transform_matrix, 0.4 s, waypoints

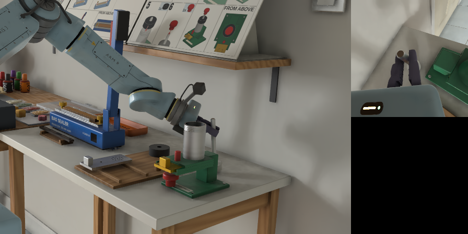R 737 -4 116, 61 -67 -42, -77 -62 -15, 11. Base. Camera -140 -811 425, 66 72 -23, 74 -67 5
matrix: 0.164 -0.775 0.611 0.737 -0.417 -0.616 -0.669 -0.004 0.894 -0.145 -0.424 0.116; gripper: 0.011
base: 0.000 0.000 0.000

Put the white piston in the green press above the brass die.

matrix: -0.039 -0.727 0.686 0.691 -0.474 -0.591 -0.653 -0.003 0.879 -0.351 -0.322 0.166; gripper: 0.000
